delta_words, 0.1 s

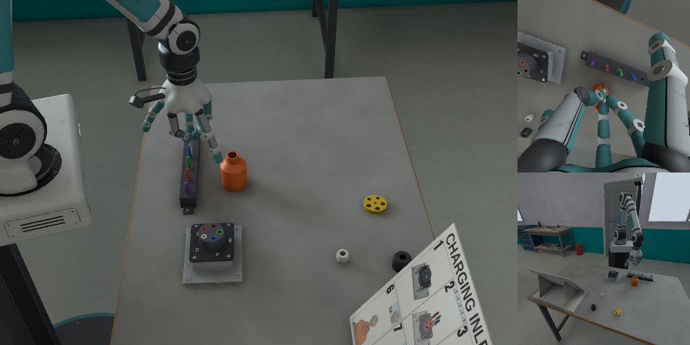R -173 867 1043, -1 100 1, 53 -1 85, 2, tips 0 -8 145, 95 -31 143, 6 7 146, -6 8 146, -95 -31 143. Base. Camera 1035, -2 69 73, 100 3 0

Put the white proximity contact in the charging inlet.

R right 10 up 8 near 57 tipnear 1 cw 15 open 1t500519487i498500501m489485489r511486488l502500501 B500500500
